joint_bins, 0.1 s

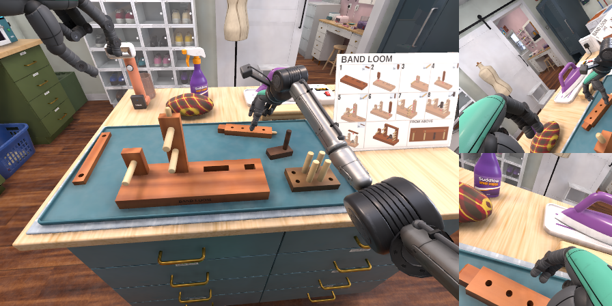R joints 65 11 -27 62 26 -72 35, 723 -126 68, 6 30 -95, 98 -18 1, 66, tips 15 6 125, 24 87 125, 6 87 125, -10 40 66, -21 39 59. L joints 102 71 -63 114 92 -57 14, 518 184 320, 34 -24 -91, -75 51 -42, 37, tips 15 -21 124, 23 -72 126, 7 -73 125, -10 -40 66, -21 -39 60. Torso joints 244. Base. Head -4 33. Camera 144 -6 418, 76 -6 -65, -7 -100 1

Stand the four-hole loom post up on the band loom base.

129 126 128 123 128 130 128 176 128 128 128 128 128 128 128 128 128 128 128 128 128 128 128 128 128 128 128 128 128 128 99 128 128 128 128 128 128 128 128 128 128 128 128 128 128 128 128 128 128 128 128 128
